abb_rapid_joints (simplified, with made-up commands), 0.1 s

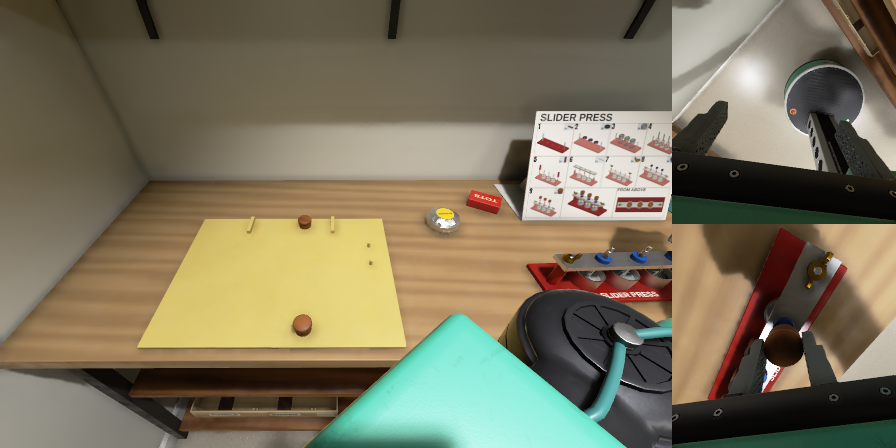R joints 87 135 -84 79 -89 94 -148, -2 -867 135, 0 -1 -100, -100 -4 0, 36. L joints 6 121 22 127 131 -92 42, 349 351 329, 0 0 -100, 0 -100 0, 110. Torso joints 620. Base. Head -37 42. Camera 117 -51 539, 60 -45 -66, -61 -80 0
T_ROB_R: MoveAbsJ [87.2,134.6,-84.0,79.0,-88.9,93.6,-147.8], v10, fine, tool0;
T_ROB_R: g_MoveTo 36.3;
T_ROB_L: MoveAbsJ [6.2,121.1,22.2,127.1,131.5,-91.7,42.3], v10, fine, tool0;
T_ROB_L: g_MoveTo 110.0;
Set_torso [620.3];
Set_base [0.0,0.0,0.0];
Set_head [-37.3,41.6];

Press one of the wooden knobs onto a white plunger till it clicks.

T_ROB_R: MoveAbsJ [88.2,134.5,-85.4,78.8,-89.6,93.1,-148.0], v60, fine, tool0;
T_ROB_R: g_MoveTo 25.8;
T_ROB_L: MoveAbsJ [6.0,121.3,22.3,127.2,131.6,-91.5,42.4], v10, fine, tool0;
Set_base [-0.1,0.0,0.0];
Set_head [-37.1,41.6];
